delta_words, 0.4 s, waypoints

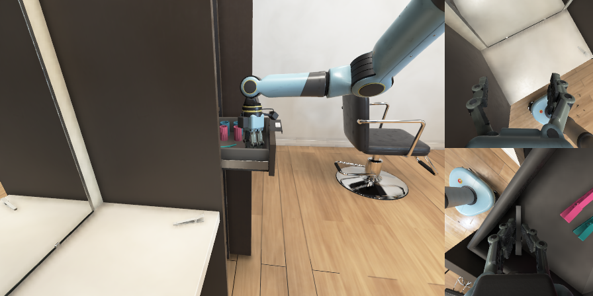R 84 352 704, -2 99 -16, -53 13 84, 9. L -295 125 36, -37 85 37, 65 -4 76, 104. Camera 1244, -2 41 91, 100 5 0

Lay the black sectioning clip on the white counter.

R left 10 up 76 tipaway 3 cw 6 tipleft 5 close 9 L right 0 tipaway 0
